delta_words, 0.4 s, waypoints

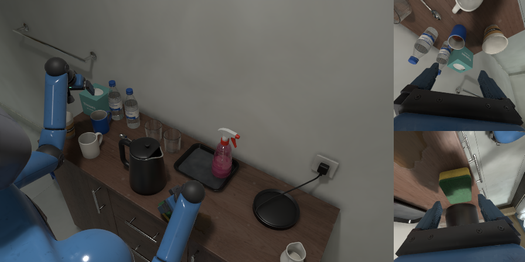R -58 995 705, -34 85 41, -77 0 -63, 85. L -462 783 1104, 4 84 55, -100 6 -2, 94. Camera 1059, 2 67 75, 100 -4 0

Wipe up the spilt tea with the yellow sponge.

R left 1 down 39 tipaway 0 L right 0
